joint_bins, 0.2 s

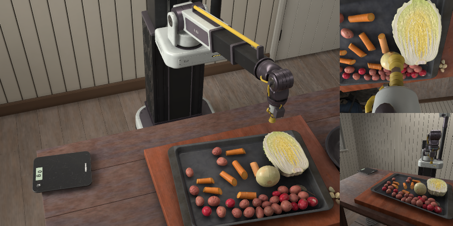R joints -6 106 144 144 0 -106 6, 783 78 237, 0 0 -100, 0 100 0, 40. Torso joints 577. Camera 1825 -601 1482, -68 19 -71, 28 96 0

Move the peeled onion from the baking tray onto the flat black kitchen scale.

132 121 143 143 128 135 124 255 128
